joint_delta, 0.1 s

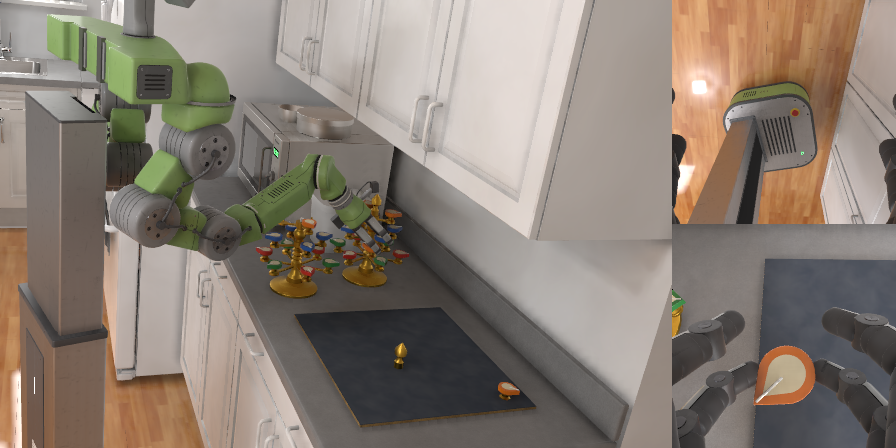R joints -10 -40 96 60 9 -87 136, 592 -180 226, 69 -16 -70, -22 -98 0, 46, tips 18 -31 147, 18 31 147, -18 25 147, -18 -23 146. L joints 76 -41 96 57 122 145 -146, 164 533 127, 0 0 -100, 98 -21 0, 126, tips 18 74 147, 18 -74 147, -18 -74 147, -18 74 147. Torso joints 830. Base. Camera -548 -1490 893, 57 74 -35, 81 -57 13

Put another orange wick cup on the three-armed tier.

R433454502579522455509499m500483495r500516495 B500500500
